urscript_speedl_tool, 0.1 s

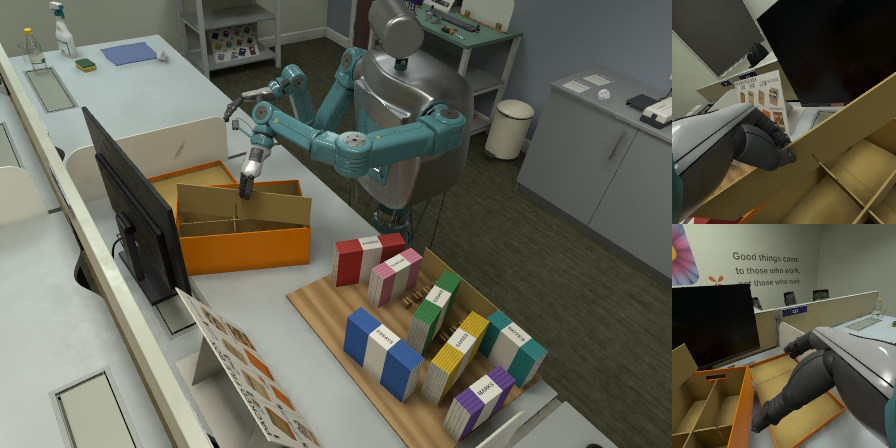R -243 800 1411, -27 70 -66, -96 -12 26, 96, tips 15 -12 123, 21 106 124, 4 106 125. L -198 846 1101, -20 98 -6, 3 7 100, 0, tips 15 -41 124, 20 -54 126, 5 -55 125. Base. Camera 1862, 4 65 76, 100 -7 0

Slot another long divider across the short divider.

speedl(in_tool([0.000, 0.000, 0.000, 0.00, 0.00, 0.00]), a=5) # right
rq_move(0) # right
set_thumb([0.000, 0.000, 0.000]) # right
set_index([0.000, 0.000, 0.000]) # right
set_middle([0.000, 0.000, 0.000]) # right
speedl(in_tool([0.032, 0.044, 0.011, -0.03, -0.01, -0.18]), a=5) # left
rq_move(255) # left
set_thumb([0.000, 0.000, 0.000]) # left
set_index([0.000, 0.000, 0.000]) # left
set_middle([0.000, 0.000, 0.000]) # left
set_base([0.000, 0.000, 0.00])
